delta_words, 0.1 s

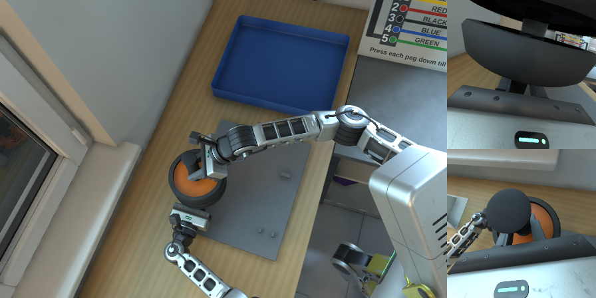R -180 1022 422, -68 73 -5, -7 0 100, 32. L -174 1165 424, 33 -1 94, 94 -1 -33, 32. Base. Camera 1246, -8 90 42, 100 9 0

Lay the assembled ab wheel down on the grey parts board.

R right 1 up 5 near 1 tipaway 0 close 12 L down 3 near 1 tipaway 0 close 32 B500500500
